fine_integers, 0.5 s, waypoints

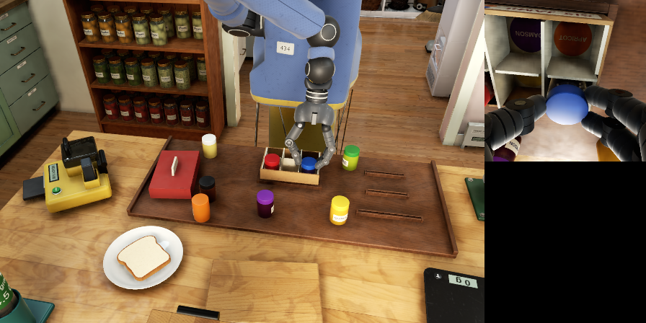R 613 98 951, 29 -1 -96, -6 100 -3, 36, tips 0 -30 177, 15 29 178, -15 28 178. Base. Camera 1587 163 1714, -76 -21 -62, -24 97 -3
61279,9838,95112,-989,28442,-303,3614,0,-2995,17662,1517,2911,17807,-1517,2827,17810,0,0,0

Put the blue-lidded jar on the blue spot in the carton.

61289,9885,95006,-989,28444,-295,4298,0,-3427,17669,1517,3331,17782,-1517,3200,17805,-3,4,4
